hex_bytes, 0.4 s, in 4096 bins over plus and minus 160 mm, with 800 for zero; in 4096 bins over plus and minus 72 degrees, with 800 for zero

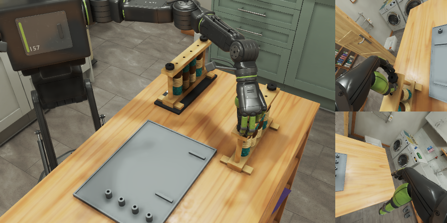R -439 596 609, 0 100 0, 34 0 -94, 96, tips 15 -12 123, 21 106 124, 4 106 125, -13 107 122, -28 104 102. L 208 756 787, 1 100 -1, -15 1 99, 30, tips 14 -23 125, 24 -68 125, 6 -68 126, -10 -43 56, -22 -42 51. Base. Camera 938, -1 66 75, 100 2 0

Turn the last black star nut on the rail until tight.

8008008008008008000008008008008008008008008008008008008008008008008008038057F980344F8D87FF8398018017BF7FE8007AC80080281884A7FF80F837800800800
